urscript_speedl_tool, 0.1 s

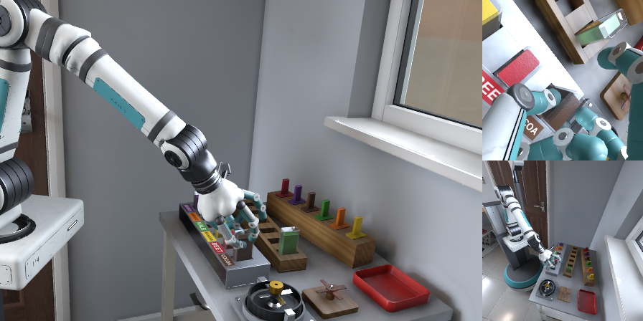R 39 454 904, 52 83 20, 39 -2 -92, 25, tips 0 -17 147, 63 -21 147, 13 18 148, -13 18 148, 20 7 93. Base. Camera 559, 2 30 95, 100 -8 0

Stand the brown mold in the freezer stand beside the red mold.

speedl(in_tool([-0.031, -0.003, 0.051, 0.00, 0.00, 0.00]), a=5)
rq_move(239)
set_thumb([0.000, 0.000, 0.000])
set_index([0.000, 0.000, 0.000])
set_middle([0.000, 0.000, 0.000])
set_ring([0.000, 0.000, 0.000])
set_little([0.000, 0.000, 0.000])
set_base([0.000, 0.000, 0.00])
